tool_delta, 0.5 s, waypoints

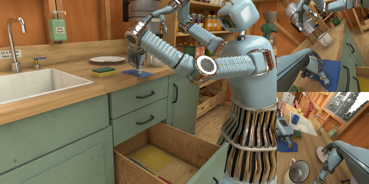R 88 40 1187, 0 100 0, -100 0 -3, 108, tips 16 23 126, 25 155 127, 7 155 127, -11 156 122, -28 156 103. L 7 215 955, -1 100 1, -1 1 -100, 39, tips 15 -45 128, 16 -132 127, 7 -69 82, -10 -63 71, -21 -60 63. Camera 1113, 0 32 95, 100 0 0

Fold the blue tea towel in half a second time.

R500501500 L507525487516499481487t501494500i500508500m500501500r501500499l501500500
